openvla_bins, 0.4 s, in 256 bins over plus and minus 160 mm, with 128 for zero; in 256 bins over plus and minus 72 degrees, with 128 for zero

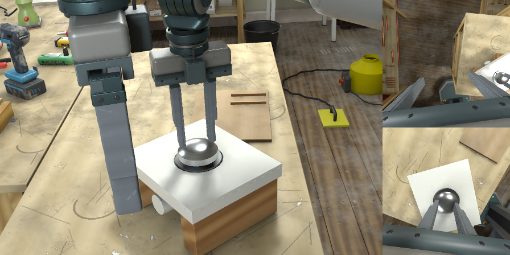R 9 15 887, 7 87 49, 97 -17 15, 43. L -72 35 520, 8 87 49, -18 -47 86, 128. Base. Camera 613, -8 -87 -50

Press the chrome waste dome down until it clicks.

129 135 132 128 128 128 32 128 128 128 128 128 128 255 128 128 128
